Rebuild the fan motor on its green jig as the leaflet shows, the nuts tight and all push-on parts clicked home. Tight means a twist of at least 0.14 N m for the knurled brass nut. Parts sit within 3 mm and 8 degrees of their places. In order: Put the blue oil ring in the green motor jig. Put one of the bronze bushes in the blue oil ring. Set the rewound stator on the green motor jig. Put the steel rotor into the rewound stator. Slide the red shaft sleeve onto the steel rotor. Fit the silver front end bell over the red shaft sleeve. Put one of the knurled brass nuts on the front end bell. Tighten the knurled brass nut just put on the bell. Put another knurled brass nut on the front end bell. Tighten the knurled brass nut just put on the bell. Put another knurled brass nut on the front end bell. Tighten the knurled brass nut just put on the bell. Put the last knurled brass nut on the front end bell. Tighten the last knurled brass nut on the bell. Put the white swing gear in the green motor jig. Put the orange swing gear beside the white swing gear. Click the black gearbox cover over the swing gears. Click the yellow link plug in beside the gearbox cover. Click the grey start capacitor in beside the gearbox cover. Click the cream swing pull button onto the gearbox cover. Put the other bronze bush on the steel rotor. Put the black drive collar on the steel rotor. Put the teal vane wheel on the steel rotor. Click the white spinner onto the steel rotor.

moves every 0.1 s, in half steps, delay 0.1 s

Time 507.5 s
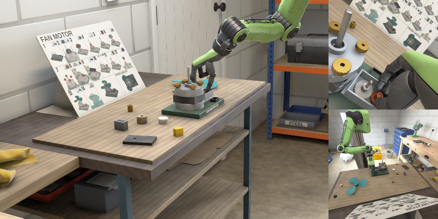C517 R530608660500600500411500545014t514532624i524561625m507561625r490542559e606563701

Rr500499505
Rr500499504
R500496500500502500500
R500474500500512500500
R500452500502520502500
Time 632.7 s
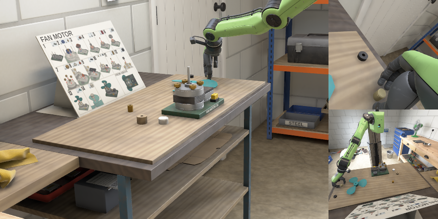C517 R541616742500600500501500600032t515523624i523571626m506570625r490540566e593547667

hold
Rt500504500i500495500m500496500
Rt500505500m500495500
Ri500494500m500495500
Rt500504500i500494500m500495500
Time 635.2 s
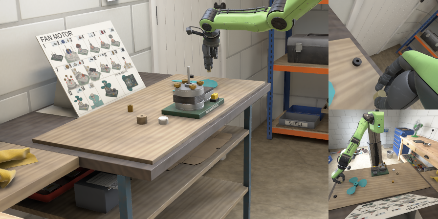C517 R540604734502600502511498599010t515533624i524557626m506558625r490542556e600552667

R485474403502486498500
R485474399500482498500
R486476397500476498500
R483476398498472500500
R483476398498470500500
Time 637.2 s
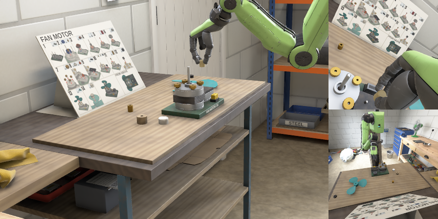C517 R528582648500600500422500563009t515533624i524557626m506558625r490543556e607576637

hold
hold
hold
B501500499
B506500491
B513500481
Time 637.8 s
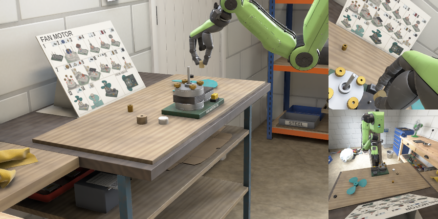C517 R528582648500600500422500563009t515533624i524557626m506558625r490543556e607576638

B516500478
B510500487
hold
hold
hold
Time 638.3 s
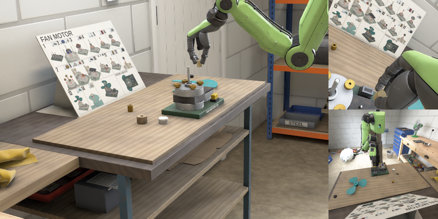C517 R527582654500600500426500567009t515533624i524557626m506558625r490543556e606576640

hold
hold
hold
hold
R497518493500496500500
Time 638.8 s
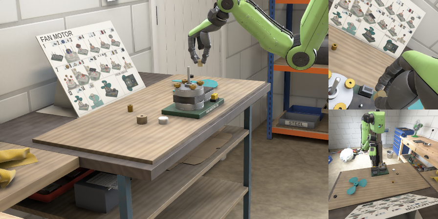C517 R527582654500600500425500567009t515533624i524557626m506558625r490543556e606576640

R491540493500492500500
R491554495500492500500
R496554497500492500500
R500548498
R500538498500496502500
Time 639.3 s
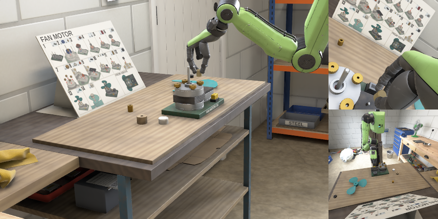C517 R526592653500600500422501562009t515533624i524557626m506558625r490543556e610579637

R500528498
R500520500500498500500
R500510500
hold
hold
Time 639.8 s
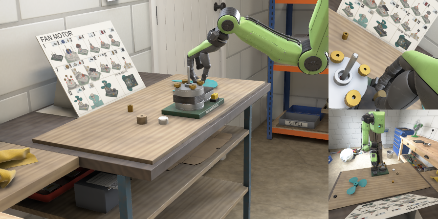C517 R526599653500600500420500561009t515533624i524557626m506558625r490543556e613580636

R500500500
R498502500
R498504500500498500500
R498504500
R500506500
R502506500
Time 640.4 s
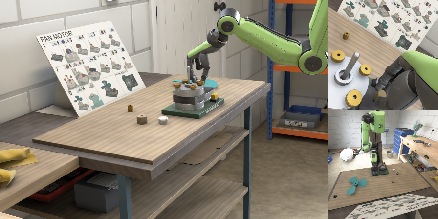C517 R525599653500600500420500560009t515533624i524557626m506558625r490543556e613580635

R502506498
R500506500
R500506500
R500506500500498500500
hold
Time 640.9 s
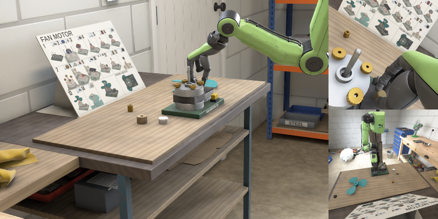C517 R526601653500600499420500560009t515533624i524557626m506558625r490543556e614580635

R500502500
hold
hold
R500502500t502519493i498489495m500492496
R500506500t503530487i497483492m500487493
R500508500t504532485i496483492m499485493
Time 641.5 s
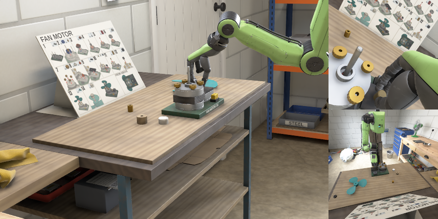C517 R526602653500600500419500559009t514533624i524556625m506558625r490543556e615580635

R500508500t504532485i495484493m499484493
R500510500t505532485m499484492
R500514500500498500500
R502516500
R502516500
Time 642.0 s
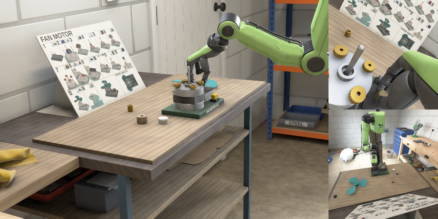C517 R525603653499600500419499558009t514534624i520557625m507558625r490543556e615580635

hold
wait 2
R502510500
R502506500t504525490i500485494m499488495
Rt501509497i500495498m500496498
R502506500t500499500i499501500m500501500
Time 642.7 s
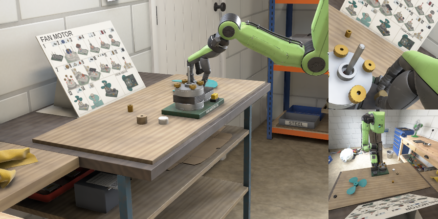C517 R525603653499600500419499558009t514534624i521556625m507558625r490543556e615580635

Rt500498500i499503500m500502500
Rt500497500i499503500m500503500
Rt500496500i499504500m500504500
Rt501493500i500510500m500509500r500498504
Rt501495500i502508500m500507500r500499505
